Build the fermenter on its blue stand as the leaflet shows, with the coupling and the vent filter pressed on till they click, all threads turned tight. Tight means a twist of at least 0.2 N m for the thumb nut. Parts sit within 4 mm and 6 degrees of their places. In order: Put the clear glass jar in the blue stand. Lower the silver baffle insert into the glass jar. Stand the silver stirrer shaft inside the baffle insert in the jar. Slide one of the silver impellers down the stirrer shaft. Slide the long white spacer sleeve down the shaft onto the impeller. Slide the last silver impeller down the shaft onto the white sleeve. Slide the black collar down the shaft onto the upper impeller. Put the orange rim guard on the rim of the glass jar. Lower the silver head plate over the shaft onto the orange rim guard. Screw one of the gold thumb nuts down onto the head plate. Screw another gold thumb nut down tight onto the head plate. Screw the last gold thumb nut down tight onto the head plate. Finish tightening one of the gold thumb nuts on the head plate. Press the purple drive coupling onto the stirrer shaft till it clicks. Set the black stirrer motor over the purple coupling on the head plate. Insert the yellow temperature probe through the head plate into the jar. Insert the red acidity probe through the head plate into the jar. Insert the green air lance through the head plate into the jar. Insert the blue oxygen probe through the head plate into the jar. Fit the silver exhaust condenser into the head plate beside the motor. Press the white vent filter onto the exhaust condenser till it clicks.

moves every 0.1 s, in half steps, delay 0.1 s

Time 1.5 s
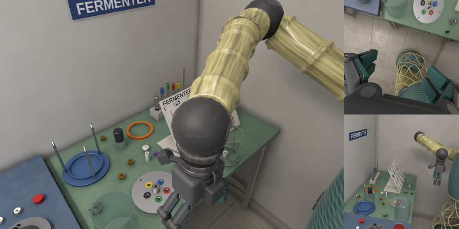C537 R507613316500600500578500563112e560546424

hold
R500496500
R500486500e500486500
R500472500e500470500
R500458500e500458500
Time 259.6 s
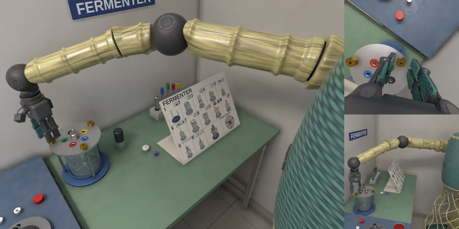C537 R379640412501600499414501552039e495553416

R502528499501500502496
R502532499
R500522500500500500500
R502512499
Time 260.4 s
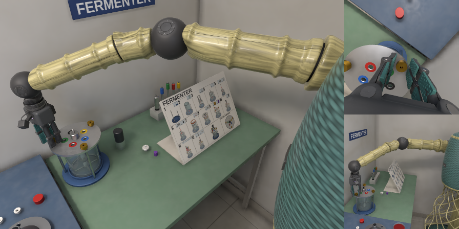C537 R379646411500600499414501552035e495556416

hold
hold
hold
hold
R500498500500544500500e500500500
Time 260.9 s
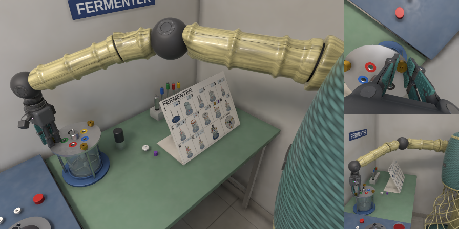C537 R379647411501600499414501552022e495556416

R500498500500588500500
R498498501500606500500
R498498501500608500500e496492491
R498498501500608500500
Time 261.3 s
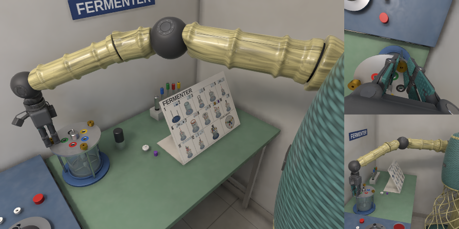C537 R379647411501600499451501587022e494555415

R498498501500608500500
R498498501502608499500e497490486
R498498501502602499500
R498498501500578500500
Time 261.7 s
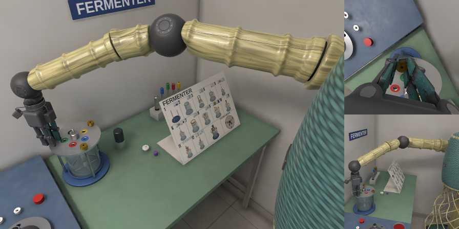C537 R379647411500600499528501596022e494553414

R498498501500552500500
R498498501502540499500
R498498501502536499500
R498498501500536500500e499500498
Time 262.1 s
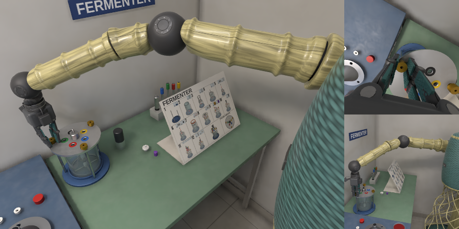C537 R379647411501600499567500574022e493551412

R498496501500536500500
R498496501502536499500
R498496501502536499500
R498496501502536499500
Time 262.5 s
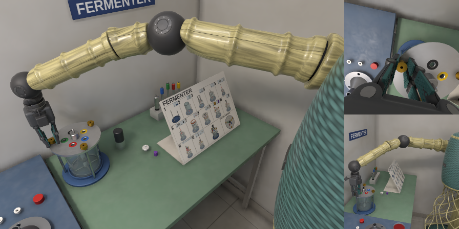C537 R379647411501600499584500554022e493550411

R498496501503536501500
R498496501503536501500
R498496501500536500500e501498497
R498496501500538500500
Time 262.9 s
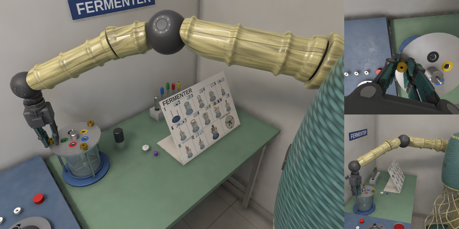C537 R379647411501600499595500530022e493549410

R498496501500538500500
R498496501502536499500
R498496501503536501500
R498496501501538502500
